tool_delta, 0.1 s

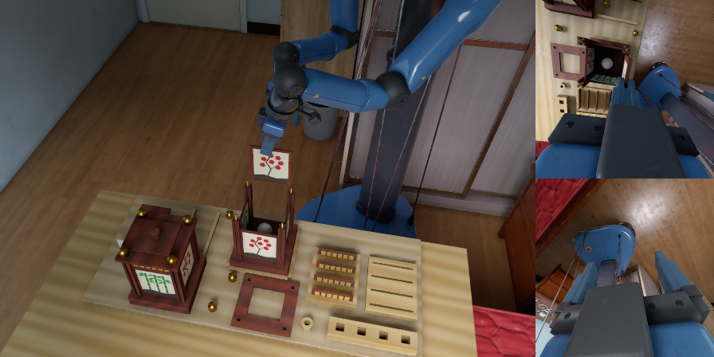R 50 958 1193, 0 100 0, -79 0 62, 94. L -3 813 879, -23 97 6, 22 0 98, 4. Base. Camera 1940, 0 72 69, 100 0 0

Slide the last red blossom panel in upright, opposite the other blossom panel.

R500499500 L503502509500501500496 B500500500
